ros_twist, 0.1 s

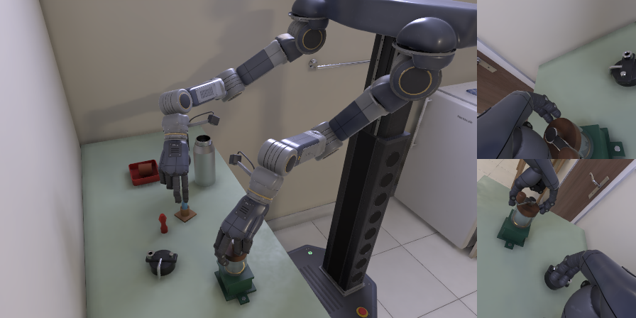R 595 -7 1004, 0 0 -100, 41 91 0, 54, tips 15 12 124, 24 81 125, 6 82 126, -10 40 66, -21 39 60. L 546 215 972, 0 -1 -100, -94 -35 1, 67, tips 15 -6 124, 24 -88 125, 6 -88 126, -10 -40 65, -22 -40 59. Base. Camera 796 709 1575, -38 -75 -54, -89 45 1

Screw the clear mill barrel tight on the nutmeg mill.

right_twist: {linear: {x: 0.000, y: 0.000, z: 0.000}, angular: {x: 0.00, y: 0.00, z: 0.00}}
right_gripper: {position: 0.054}
right_thumb: {thumb_x: 0.000, thumb_y: 0.000, thumb_z: 0.000}
right_index: {index_x: 0.000, index_y: 0.000, index_z: 0.000}
right_middle: {middle_x: 0.000, middle_y: 0.000, middle_z: 0.000}
right_ring: {ring_x: 0.000, ring_y: 0.000, ring_z: 0.000}
right_little: {little_x: 0.000, little_y: 0.000, little_z: 0.000}
left_twist: {linear: {x: 0.000, y: 0.000, z: 0.000}, angular: {x: 0.01, y: 0.02, z: 2.00}}
left_gripper: {position: 0.067}
left_thumb: {thumb_x: 0.000, thumb_y: 0.000, thumb_z: 0.000}
left_index: {index_x: 0.000, index_y: 0.000, index_z: 0.000}
left_middle: {middle_x: 0.000, middle_y: 0.000, middle_z: 0.000}
left_ring: {ring_x: 0.000, ring_y: 0.000, ring_z: 0.000}
left_little: {little_x: 0.006, little_y: 0.005, little_z: 0.011}
cmd_vel: {linear: {x: 0.000, y: 0.000}, angular: {z: 0.00}}
